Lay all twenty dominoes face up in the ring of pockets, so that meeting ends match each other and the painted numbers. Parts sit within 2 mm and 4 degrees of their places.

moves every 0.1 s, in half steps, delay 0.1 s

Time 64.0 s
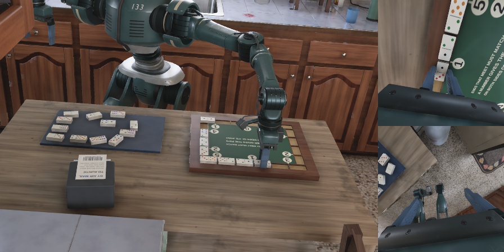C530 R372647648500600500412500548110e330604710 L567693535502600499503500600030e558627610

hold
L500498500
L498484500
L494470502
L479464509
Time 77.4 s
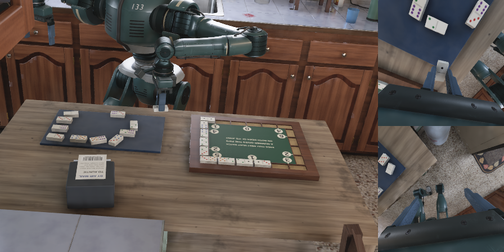C530 R372647648500600500412500548110e330604710 L488684598498600502477497597024e560624612

L630502501502518500500
L630504499502520500500
L628508497502520500500e538548616
L622510498502518500500e525542605
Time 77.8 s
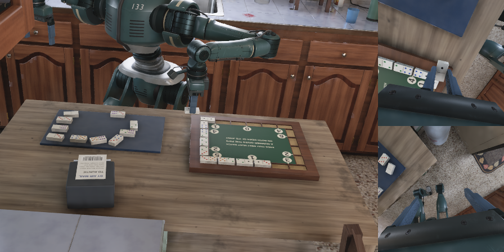C530 R372647648500600500412500548110e330604710 L516685598498600503491496600024e576634638

L608514499502516500500e514530583
L588516498500512500500
L562516498500508500500
L536512500500506500500
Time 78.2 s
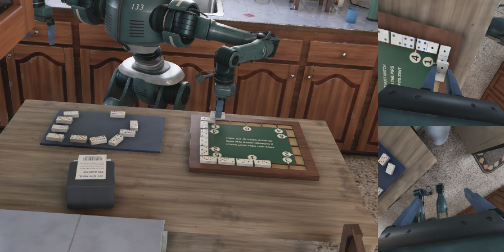C530 R372647648500600500412500548110e330604710 L538688598497600505501496600024e580641657

L516508499
hold
hold
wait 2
L502506498500498498500
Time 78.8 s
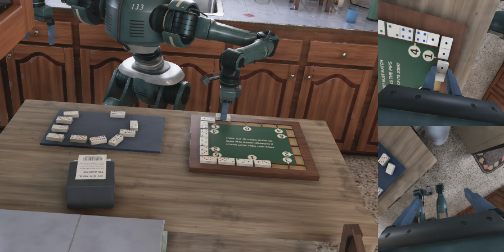C530 R372647648500600500412500548110e330604710 L541689598498600505503495600024e580641660

L504514498500496498500
L502516500
L500514500
L500510500
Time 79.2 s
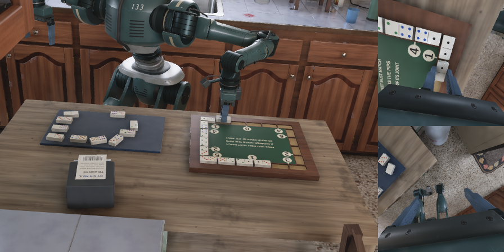C530 R372647648500600500412500548110e330604710 L541691598498600505502495600024e580641660

L502506498
L502504498498500496500
L500506500494500494500e498506504
hold
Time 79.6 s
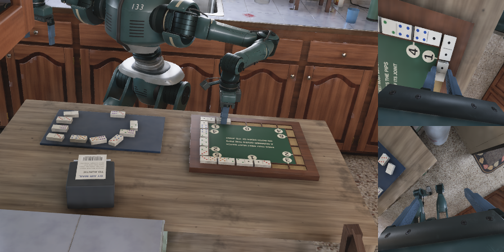C530 R372647648500600500412500548110e330604710 L542693598499600504502496600024e580641660

L500504500498498498500
hold
hold
L500502500500500502511
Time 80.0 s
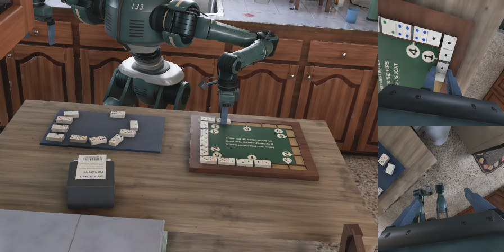C530 R372647648500600500412500548110e330604710 L541693598502600501501499600024e580642661

hold
hold
hold
L500498500
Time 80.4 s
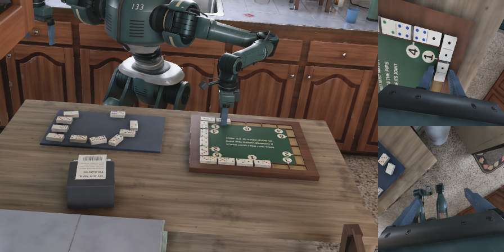C530 R372647648500600500412500548110e330604710 L542693598501600501501499600035e580642661

L498486500
L494470498
L476464494
L455466487
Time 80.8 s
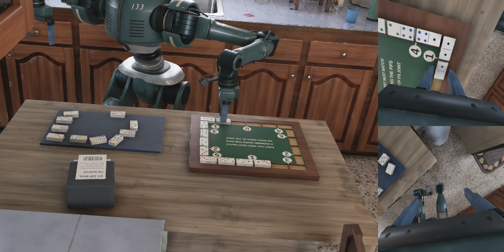C530 R372647648500600500412500548110e330604710 L540689597501600501501499600035e580641661

L426476479
L404484472502502498500
L388490469
L377494466500502500500
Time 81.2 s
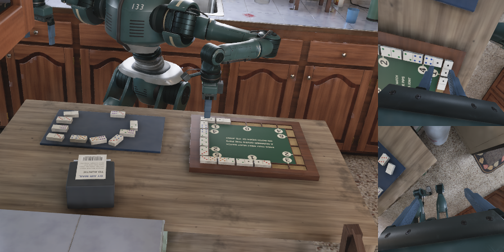C530 R372647648500600500412500548110e330604710 L523684592502600502502498600035e578636645

L375496466
L375498464
L375500464498502502500e413454392
L375500462
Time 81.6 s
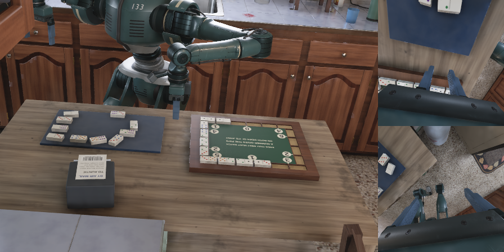C530 R372647648500600500412500548110e330604710 L495684585502600502503498600035e565627618

L375498462
L375498464500502502500
L373498462
L373500462498502502500
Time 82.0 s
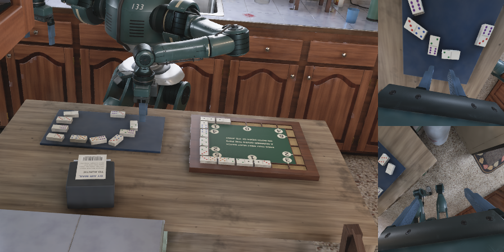C530 R372647648500600500412500548110e330604710 L465684576501600502505498600035e536618595

L375500462e377486460
L375498462498502500500
L373498460498504502500
L375504462
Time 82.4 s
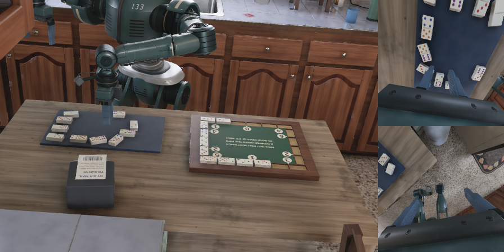C530 R372647648500600500412500548110e330604710 L440684570501600501506499600035e515616589

L377506460498502502500
L379510462
L396516467
L418520471498502500500
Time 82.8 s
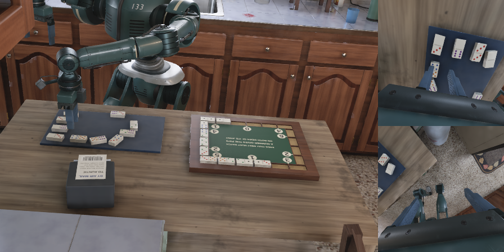C530 R372647648500600500412500548110e330604710 L414686562501600502507498600035e486620590

L444518478
L465516486498502502500
L487510491
L498504494
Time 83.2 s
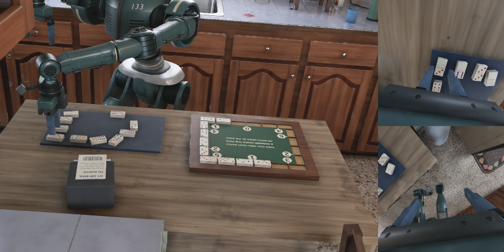C530 R372647648500600500412500548110e330604710 L403690559500600501508499600035e468626596

hold
hold
hold
L502510500498502500500
L504518502498504500500
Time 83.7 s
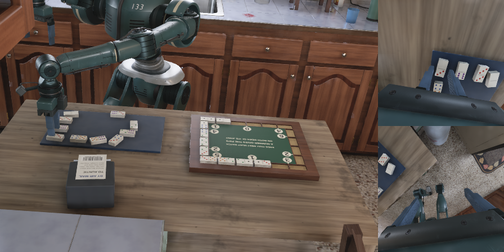C530 R372647648500600500412500548110e330604710 L403690559500600501509499600035e468626596

L504524502
L502522500500502500500
L500516500
L500510500500500500480
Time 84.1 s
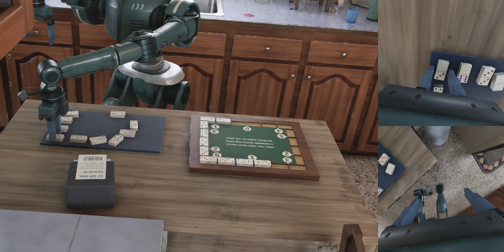C530 R372647648500600500412500548110e330604710 L404695559500600500511500599035e469628595

hold
hold
hold
L500496500
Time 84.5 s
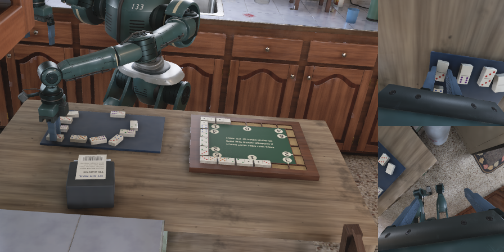C530 R372647648500600500412500548110e330604710 L404696559500600500511500599024e469629595

L502480500
L506462502
L526456506
L551460513
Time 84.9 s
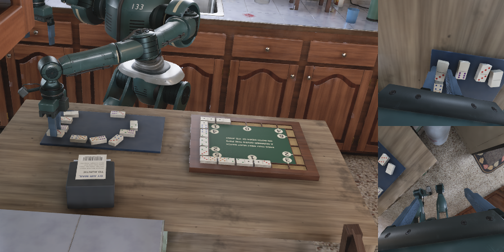C530 R372647648500600500412500548110e330604710 L406690560500600500511500599024e473625594

L583468518
L608478525502498500500
L628488530e639472483
L636496533504498498500
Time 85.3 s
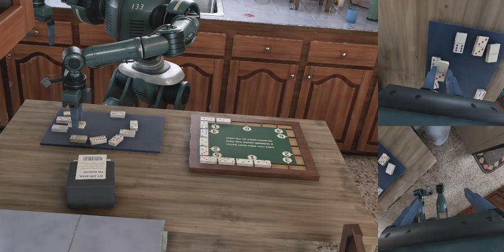C530 R372647648500600500412500548110e330604710 L424684564500600499510501600024e491620589

L636500533504498498500
L638502531504498498500
L638502533
L638502533502498498500
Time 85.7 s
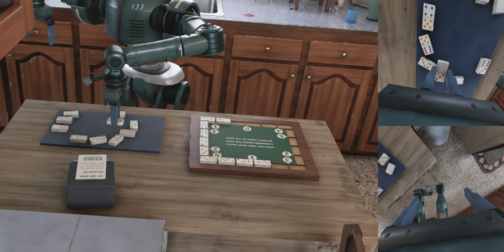C530 R372647648500600500412500548110e330604710 L454684570500600501509499600024e522617590

L636502531502498498500
L636502531502498498500
L636502533504498498500
L638502533
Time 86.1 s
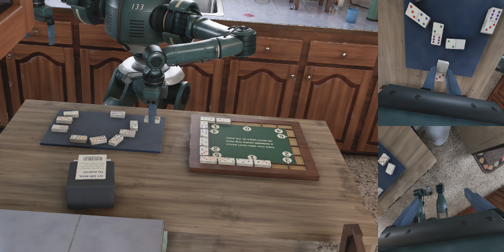C530 R372647648500600500412500548110e330604710 L483684577501600501507498600024e549621603

L640502531502498498500
L638502529
L638502531502498498500e566548618
L638500531e554552623
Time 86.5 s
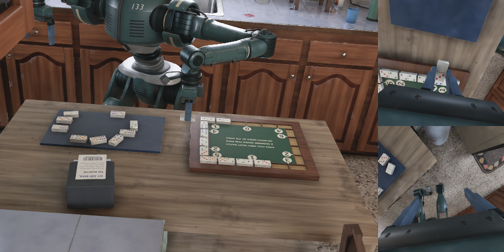C530 R372647648500600500412500548110e330604710 L513684584501600502506498600024e570629625

L638502531502498500500e536548616
L636506529e523536609
L638510529502498498500e517514601
L632512529e510490584
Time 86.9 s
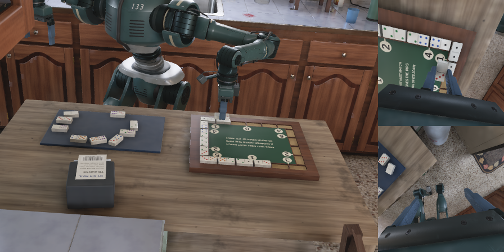C530 R372647648500600500412500548110e330604710 L546685592501600503504496600024e580640656

L616512524502498498500e507480568
L596514520502498498500e503484550
L565516512e500498526
L539514507
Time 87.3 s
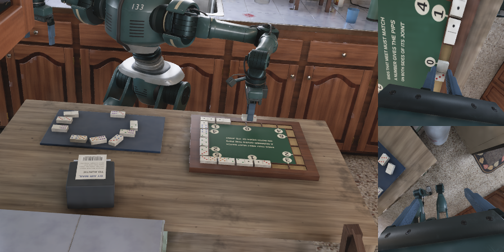C530 R372648648500600500412500548110e330604710 L566687596502600505503495600024e581637667

L518508503
L506504502
hold
hold
hold
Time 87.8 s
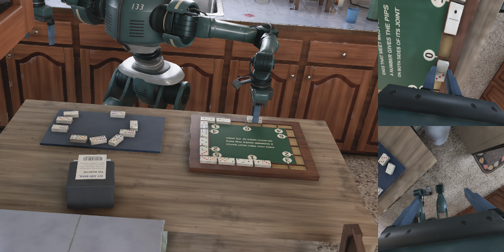C530 R372647648500600500412500548110e330604710 L569689597502600505503495600024e580638669

L502508502500498498500
L502516502500498496500
L502518502
L500514500
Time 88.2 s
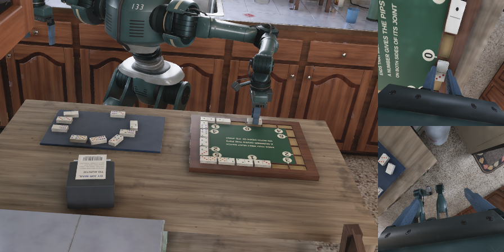C530 R372647648500600500412500548110e330604710 L569692597504600505502495600024e580637669

L498510498
hold
L498504498496500502500
L500506500492500503500
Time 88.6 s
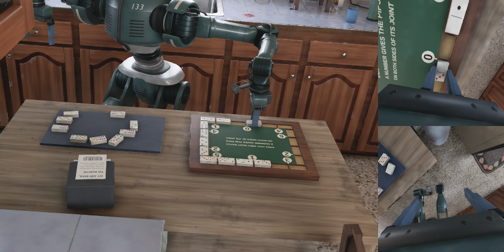C530 R372647648500600500412500548110e330604710 L569693597504600505502495600024e580637669

L500506500494500502500
hold
hold
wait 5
L500494500
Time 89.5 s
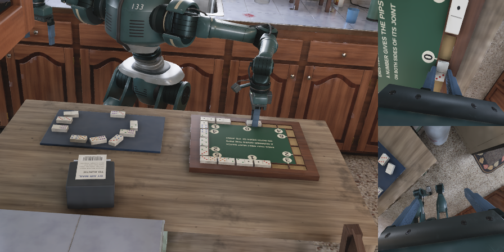C530 R372647648500600500412500548110e330604710 L569693597502600501502499600024e580638671

L500484500502498500500
L498476500508496501500
L496474500514496501500e502494472
L498484500512498501500e500502476
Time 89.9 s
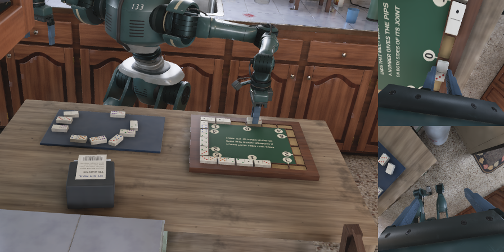C530 R372647648500600500412500548110e330604710 L569689597502600507500493600024e581637668

Le499502490
hold
L500500500
hold
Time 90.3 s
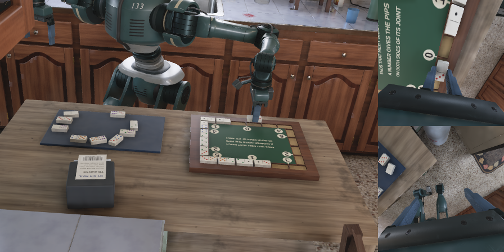C530 R372647648500600500412500548110e330603710 L569688597501600509500491600024e580637667

hold
L502510502500500498500
L504520502500502498500
L504520502500502498500
L502516500
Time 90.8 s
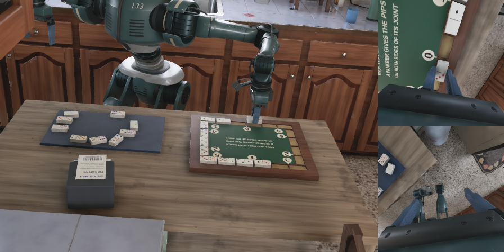C530 R372647648500600500412500548110e330603710 L569690597502600509500491600024e581637667

L500510498
L498506498498500500500
L498504498494500502500
L500504500492500503500
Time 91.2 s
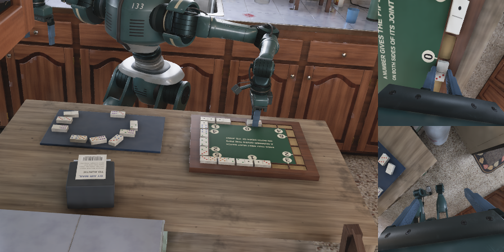C530 R372647648500600500412500548110e330603710 L569693597503600508500492600024e581637667

L500504500494500502500
hold
hold
hold
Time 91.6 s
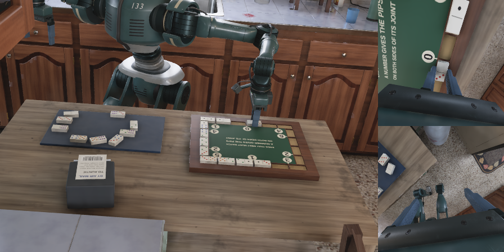C530 R372647648500600500412500548110e330603710 L569693597502600504501496600024e580638669

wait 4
L500504500500500500511
hold
hold
hold
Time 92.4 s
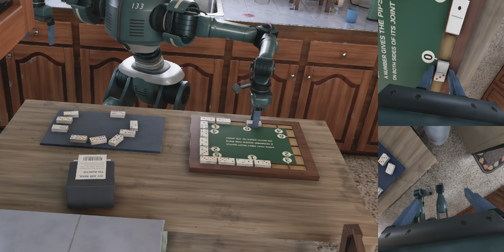C530 R372647648500600500412500548110e330603710 L569693597502600504501496600034e580638670

L500494500
L498480500
L488466497500496500500
L469464492500492500500e501502482
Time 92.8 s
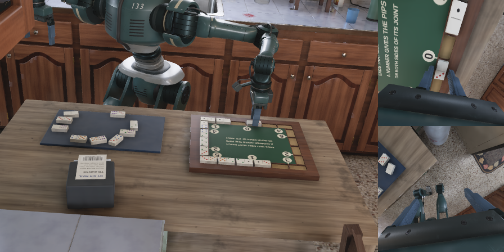C530 R372647648500600500412500548110e330603710 L569691597501600504500496600035e580637670

L447468484500486500500e502500470
L422476475500478500500e501498454
L402484470500472498500e498494434
L389492465500468498500e495490422
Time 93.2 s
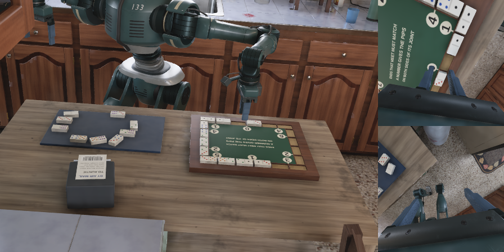C530 R372647648500600500412500548110e330604710 L552684592501600504484497599035e580637659

L383496464498466500500e488486413
L381498464498466500500e480480403
L381500464500466500500e471478398
L385500464498466500500
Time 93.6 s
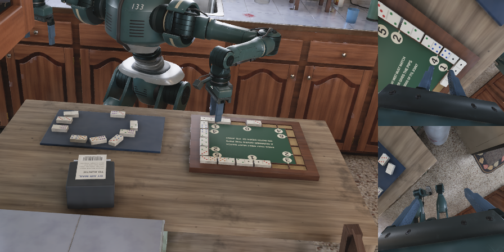C530 R372647648500600500412500548110e330604710 L529684585501600503463498593035e578634644

L385498464498466500500
L383500464498466500500
L383498462498466500500
L381498462498466500500
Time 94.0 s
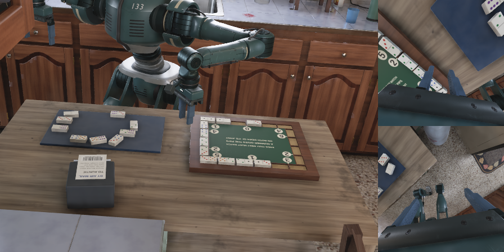C530 R372647648500600500412500548110e330604710 L504684577501600502441499581035e568628621

L383500464498466500500
L383502464498466500500
L383504462498468500500
L383510462498468500500
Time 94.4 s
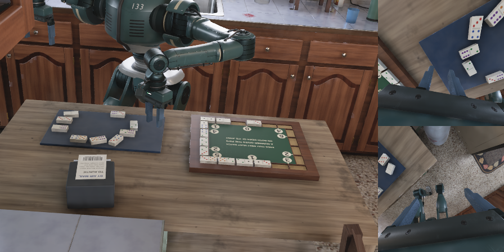C530 R372647648500600500412500548110e330604710 L478684569501600502423500564035e549624602

L394516467498470500500e403496454
L410520472496474502500e416496468
L434522476496480502500
L457522485498488500500
